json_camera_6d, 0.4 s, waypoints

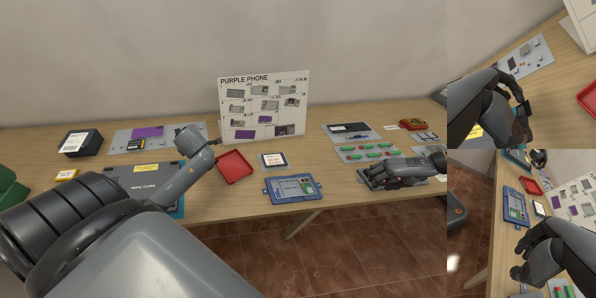R 531 121 565, 1 66 75, -93 -28 25, 21, tips 17 28 124, 25 66 125, 6 66 125, -14 66 121. L -127 34 683, -1 68 73, 43 66 -61, 11, tips 18 -27 108, 26 -64 109, 6 -45 65, -13 -42 58. Base. Head 36 49. Camera 606, 0 -66 -76
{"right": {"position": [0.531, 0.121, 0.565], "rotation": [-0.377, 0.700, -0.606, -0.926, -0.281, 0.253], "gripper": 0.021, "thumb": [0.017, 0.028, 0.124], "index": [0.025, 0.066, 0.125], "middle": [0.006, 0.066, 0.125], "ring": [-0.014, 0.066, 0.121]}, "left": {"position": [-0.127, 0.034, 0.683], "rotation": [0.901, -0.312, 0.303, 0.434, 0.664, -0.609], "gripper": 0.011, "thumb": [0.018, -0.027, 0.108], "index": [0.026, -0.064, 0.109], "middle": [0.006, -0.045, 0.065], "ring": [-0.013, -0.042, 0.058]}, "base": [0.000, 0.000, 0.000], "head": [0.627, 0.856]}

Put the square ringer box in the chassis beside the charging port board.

{"right": {"position": [0.532, 0.121, 0.565], "rotation": [-0.378, 0.700, -0.606, -0.926, -0.281, 0.252], "gripper": 0.021, "thumb": [0.017, 0.029, 0.124], "index": [0.025, 0.066, 0.125], "middle": [0.006, 0.066, 0.125], "ring": [-0.015, 0.066, 0.121]}, "left": {"position": [0.011, 0.063, 0.659], "rotation": [0.924, -0.209, 0.319, 0.372, 0.678, -0.634], "gripper": 0.000, "thumb": [0.018, -0.029, 0.106], "index": [0.025, -0.060, 0.107], "middle": [0.006, -0.045, 0.065], "ring": [-0.013, -0.042, 0.058]}, "base": [0.000, 0.000, 0.000], "head": [0.625, 0.856]}
